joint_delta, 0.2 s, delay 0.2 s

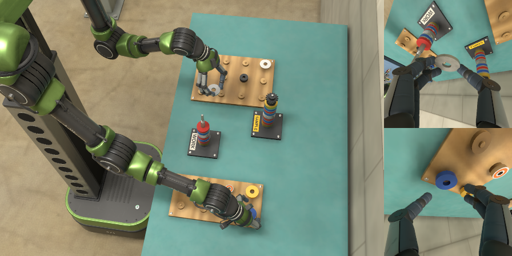R joints 12 25 56 1 -38 -135, 706 -289 56, 28 41 -87, -70 70 11, 62, tips 0 -40 145, 12 39 147, -12 39 146. L joints -16 0 121 -19 -84 -111, 530 87 239, 27 -40 -88, 69 72 -11, 32, tips 0 25 144, 12 -30 147, -12 -20 145. Torso joints 764. Base. Camera 672 -815 1604, -13 47 -87, 99 16 -6

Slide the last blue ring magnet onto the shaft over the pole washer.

R500499501499500501501t500500500i500501500m500500500 L356517494426446603485t500479493i500526492m500511496 B500500500
